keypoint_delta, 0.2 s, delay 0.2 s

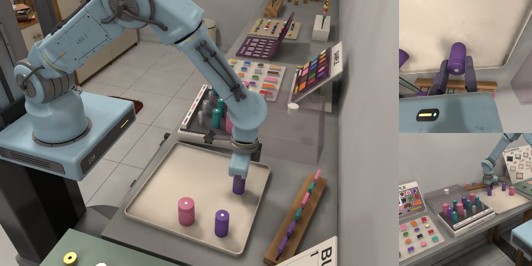R 106 577 588, 0 100 0, 27 0 96, 29. Camera 633, 0 61 79, 100 0 0

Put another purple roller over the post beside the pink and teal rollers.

R498432515507499526492499472
